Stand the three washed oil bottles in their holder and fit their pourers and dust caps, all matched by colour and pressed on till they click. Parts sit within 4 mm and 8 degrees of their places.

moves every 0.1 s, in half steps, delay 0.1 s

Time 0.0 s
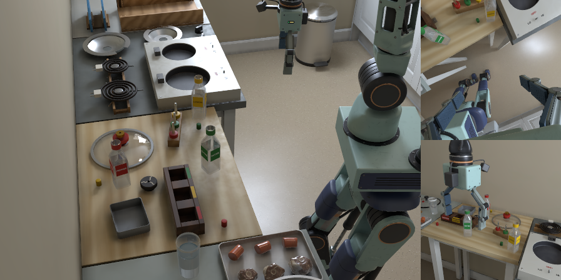C539 R557711601501600501502499600138e607599541

hold
B501498500
B505492500
B509485500
B514478500
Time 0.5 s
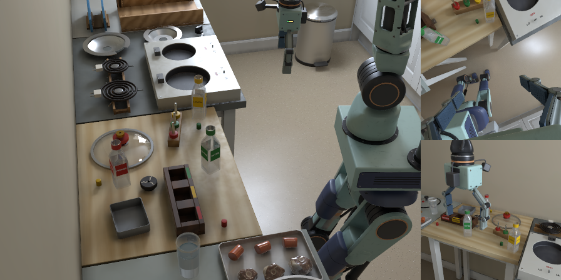C539 R556711604501600501502499600138e605599545

B517473500
B519469500
B520468500
B520468500
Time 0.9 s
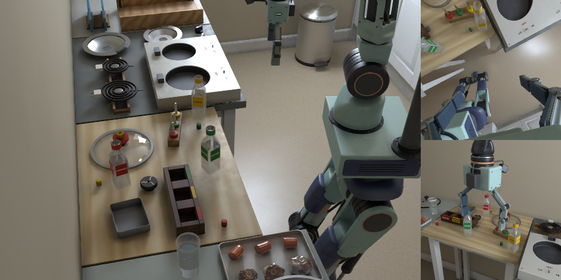C539 R548711617501600501502499600138e597599558

B519470500
B516474500
B512480500
B508487500
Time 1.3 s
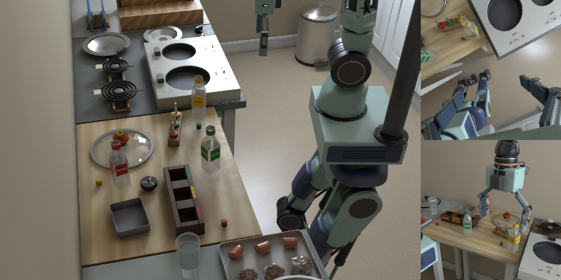C539 R541711629501600500502500600138e590599570

B504494500
hold
hold
hold
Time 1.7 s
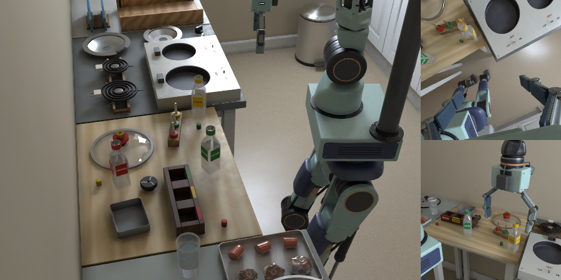C539 R540711630501600500502500600138e589599571

hold
R489492498500500500460
R477484496500502500460
R468490493500516500460
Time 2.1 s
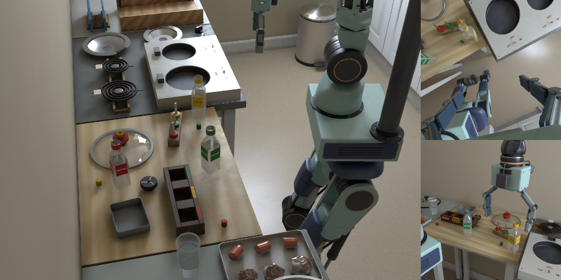C539 R537709630501600501503499600129e589599571

R466500491500530500460
R464504492500536500460
R464506492498538500500
R464508492498538500500
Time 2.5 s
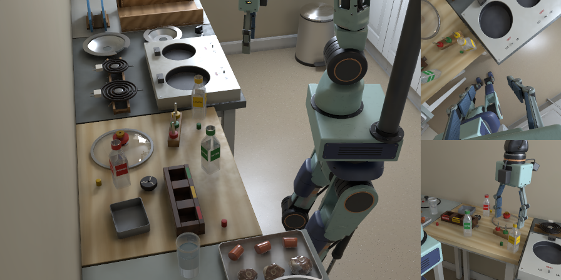C539 R530709628501600500528500596076e583599571

R466510493500536500500
R466510491500536500500
R464510492500536500500
R466512493500536500500
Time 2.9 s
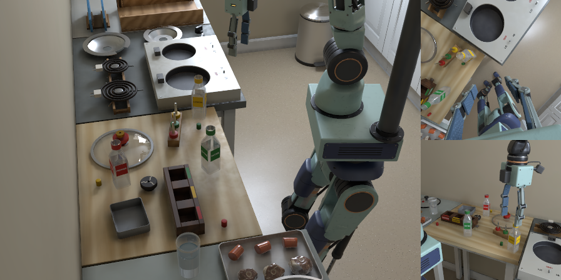C539 R522711627501600500554499584076e575600571

R466512493500536502500
R465510494500538502500
R466510491500538500500
R466512491500536500500
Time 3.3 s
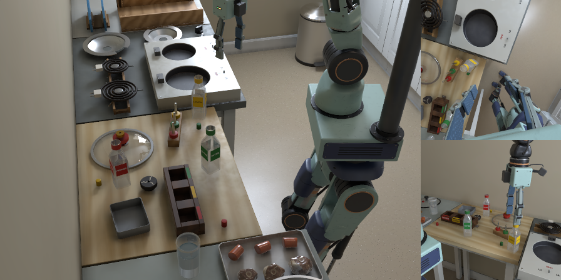C539 R515714625501600500576499565076e568602570

R466512493500536502500
R466512493500536502500
R466512493498536500500
R466512491498536500500
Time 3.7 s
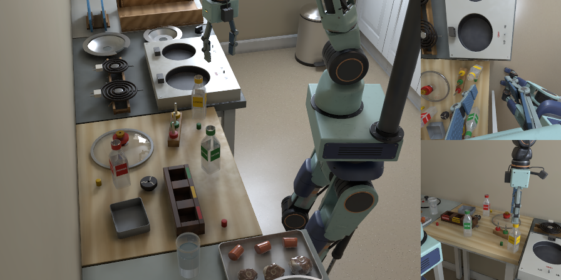C539 R507717623501600500591499542076e561604569

R466512491500536500500
R466512493500536500500
R466514493500536500500
R466514493500536502500e465516485
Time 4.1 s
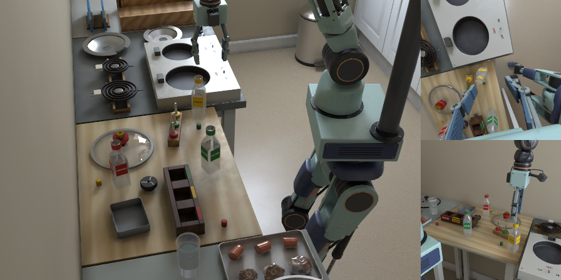C539 R499719622501600500599499515076e553607568

R468516491500536502500
R470518493500536500500
R473520496500534500500
R481516497500522500500
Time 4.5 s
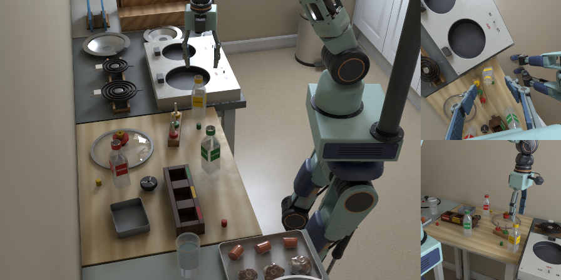C539 R493723620501600500599499488076e546611565

R491510497
hold
hold
hold
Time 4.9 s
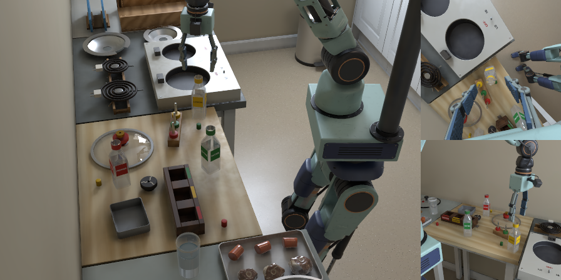C539 R492725620500600500599500485076e544612565

R498528498500498500500
R495558497500496502500
R496574499500496500500
R498576500500498500500
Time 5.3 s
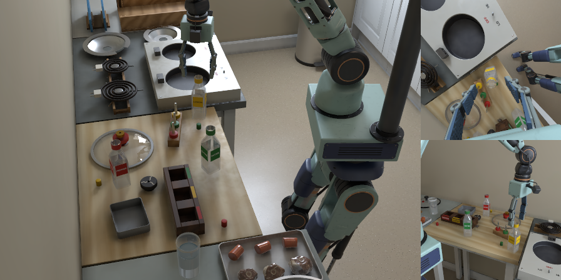C539 R491735620500600500599500487076e539615566

R500578500
R500576500
R500570500
R500560500
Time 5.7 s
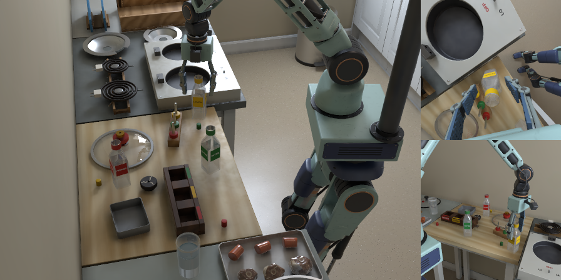C539 R491752620500600500599500487076e531622569

R500540500
R500518500
R500504500
hold
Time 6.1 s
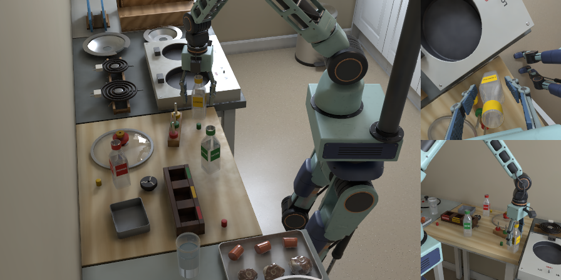C539 R491757620500600500599500487076e528625571

hold
R500500500500500500460
R500500500500500500460
R500500500500500500460
R500500500500500500460
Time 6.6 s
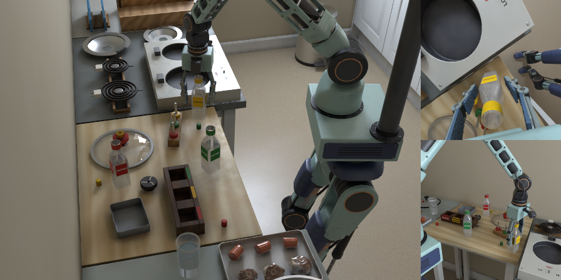C539 R491757620500600500599500487063e528625571

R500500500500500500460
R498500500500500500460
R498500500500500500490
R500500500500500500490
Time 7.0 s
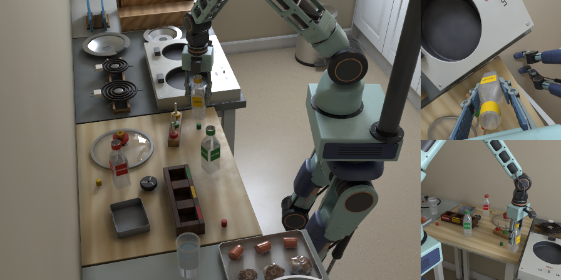C539 R491757620500600500599500487045e528625571

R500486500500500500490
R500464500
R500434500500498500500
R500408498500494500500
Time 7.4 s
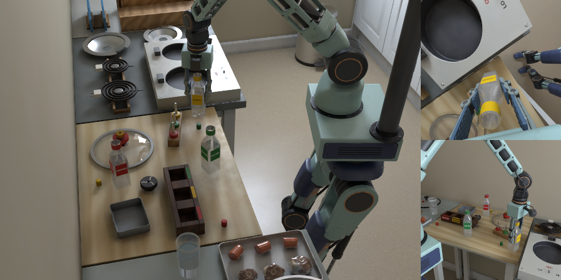C539 R491752620500600500599500487047e532621569

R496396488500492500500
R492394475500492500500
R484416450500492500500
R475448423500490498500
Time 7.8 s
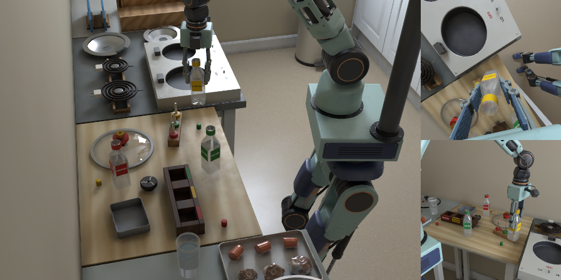C539 R490730616499600500600501493046e544612563

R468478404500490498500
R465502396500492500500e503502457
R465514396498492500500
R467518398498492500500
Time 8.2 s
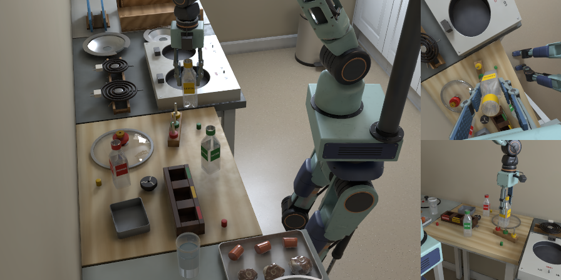C539 R482727595500600500600500499045e546611554

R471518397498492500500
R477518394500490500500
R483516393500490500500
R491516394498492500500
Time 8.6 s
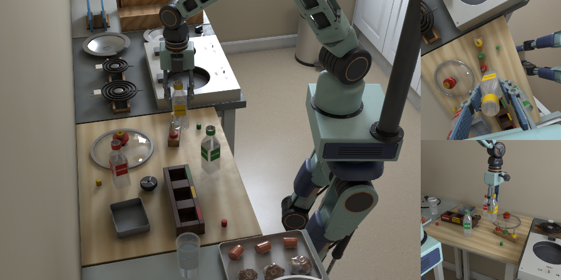C539 R476731572500600501600500506045e546613546

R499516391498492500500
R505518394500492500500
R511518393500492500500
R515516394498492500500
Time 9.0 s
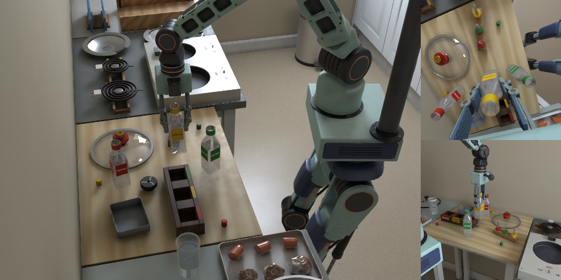C539 R476735548500600501599500513045e548615537

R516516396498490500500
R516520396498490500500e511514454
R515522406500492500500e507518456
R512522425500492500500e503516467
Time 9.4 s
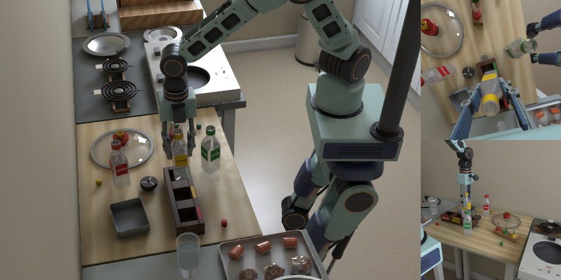C539 R479739525500600500598500520045e550618528

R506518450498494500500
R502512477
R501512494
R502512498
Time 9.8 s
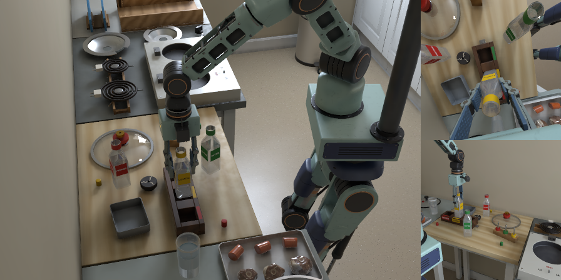C539 R480742517500600500597500523045e550619525

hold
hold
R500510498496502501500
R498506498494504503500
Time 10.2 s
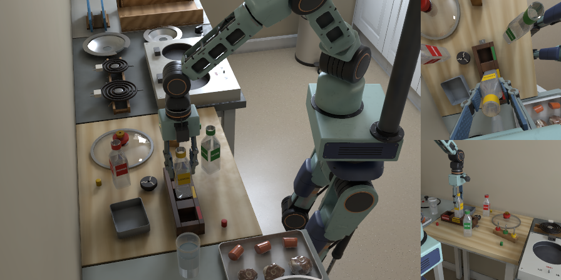C539 R480742517500600500597500523045e550619525

R496506499492506503500
R496502503
R498504502
R500508500
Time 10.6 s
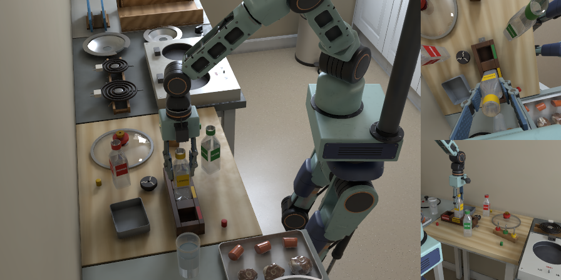C539 R479743516499600496598502520045e549619526

R500510502
R500510502
R498510500
R500510500
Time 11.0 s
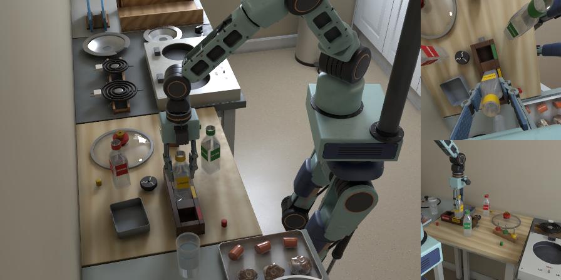C539 R479746516499600497598502520045e548620526

R500510500
R500508500
R500508500
R500510500
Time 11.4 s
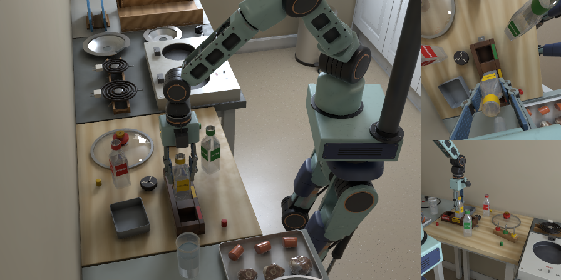C539 R479748516499600497598502520045e547621525

R500510500
R500510500
R500498500
hold
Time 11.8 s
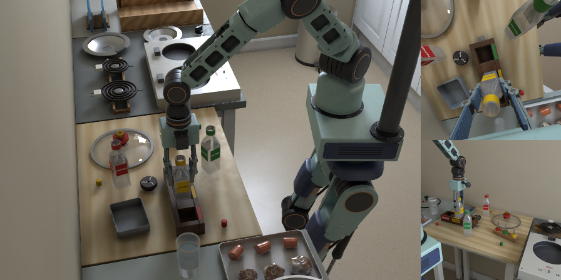C539 R479749516499600497598502520045e546621525

hold
hold
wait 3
R502498500
R504498499
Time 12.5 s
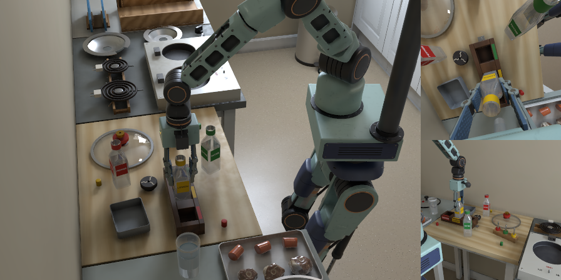C539 R479749516499600497598502520045e546621525

R502502500
R500506500
R500500500
hold
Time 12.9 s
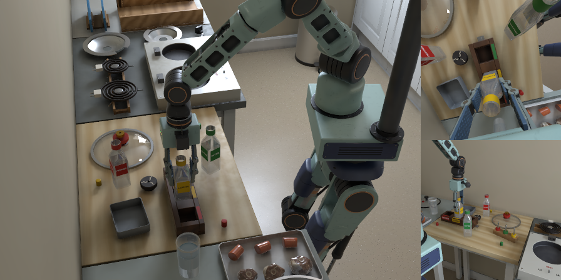C539 R480749516499600497598502520045e546621525

hold
hold
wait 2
R500500500500500500530
hold
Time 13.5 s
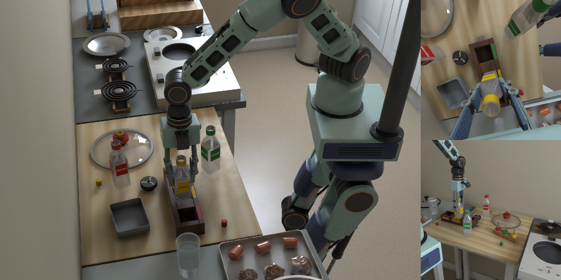C539 R480749516499600497598502520048e546621525

hold
hold
hold
hold
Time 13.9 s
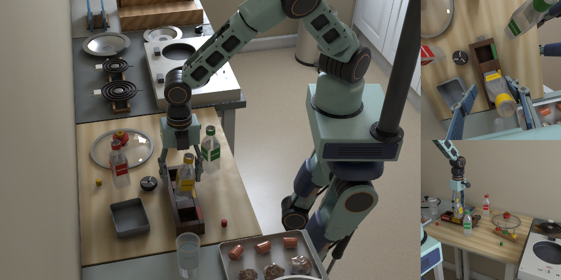C539 R479749516499600497598502520076e546621525

hold
R502474500
R500436500
R496408503500496500500
R493398505500492500500
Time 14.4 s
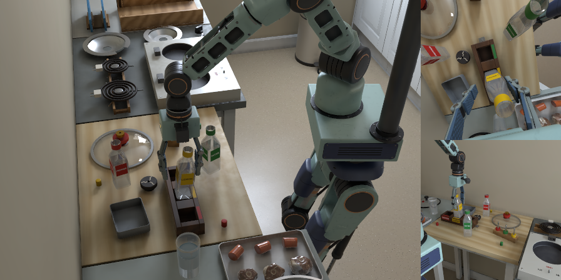C539 R479737516498600496598502521076e551616528

R476406512502490498500
R451422522502490498500
R428452534502490498500
R413480540502490500500
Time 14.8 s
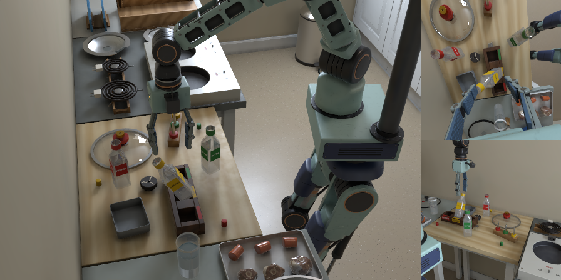C539 R470720521500600497596501529076e550615532

R406504544502490500500
R404516544502490500500
R404520544500490500500
R408522543500490502500
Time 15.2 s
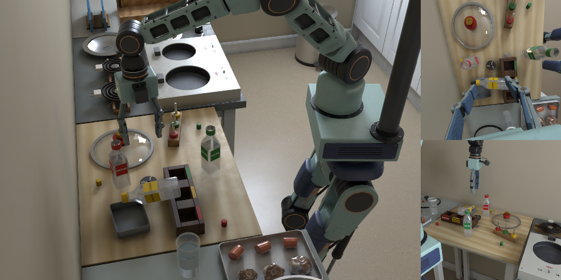C539 R449722531501600499593499536076e533627534

R419524539500490502500
R434526531500490502500
R456520519
R483512507500498502500
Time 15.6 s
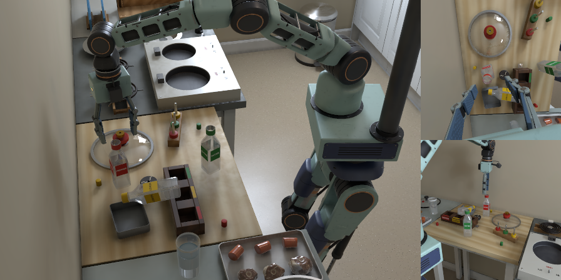C539 R435727538501600500591499542076e520640539

R496506501
hold
R500500500500500502500
hold
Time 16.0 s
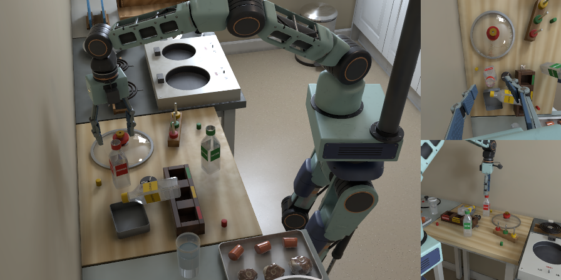C539 R434728538500600500591500542076e520640538

hold
R500498500
R498496500
R500492500
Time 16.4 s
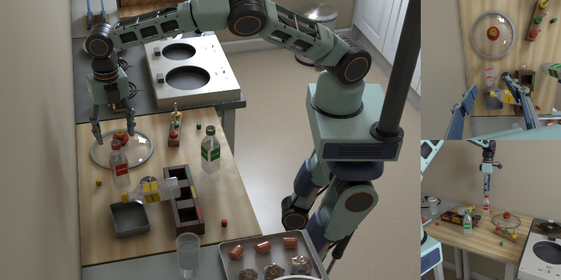C539 R434728538500600500591500542076e520640538

R500492500
R500490500
R500492500
R500492500500490500500
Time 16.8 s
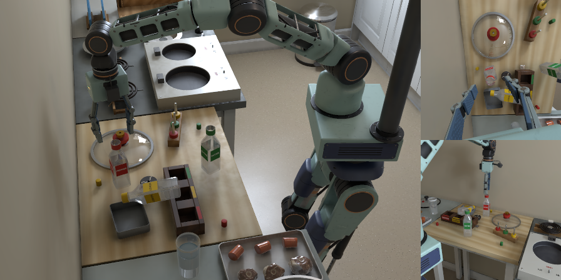C539 R434726538500600500591500542076e521639539

R500492500500474500500
R498492500500464500500
R496496503500462500500
R498502500500462500500
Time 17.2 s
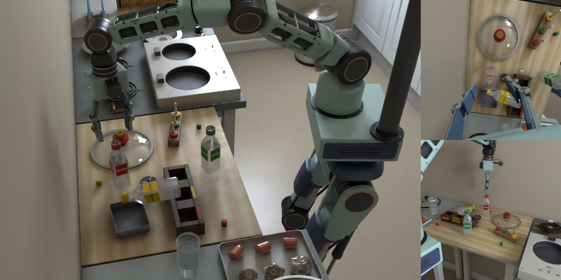C539 R434724538500600500578500562076e520639540

R500508500500462502500
R500508500500462502500
R498508500500462500500
R498508500500462500500
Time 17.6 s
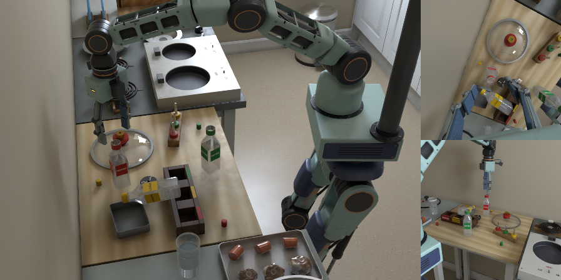C539 R434726538500600500557500582076e520639542

R500510500500462500500e500502500
R502508500500472500500
R500508498
R498506500
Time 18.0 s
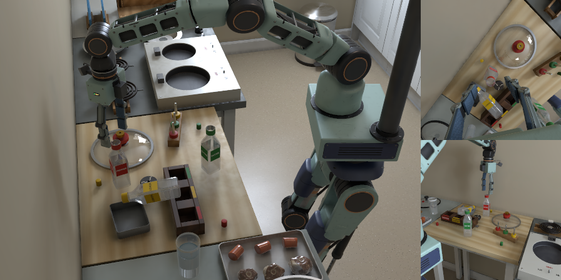C539 R434728538500600500539500592076e519639542

hold
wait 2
R500498500
R500494500
R500494500
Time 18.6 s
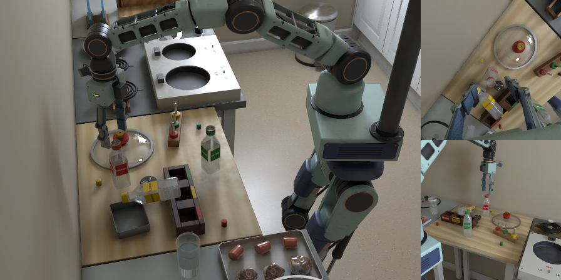C539 R434728538500600500539500592076e519639542

R500494500
R500494500
R500494500
R502494500
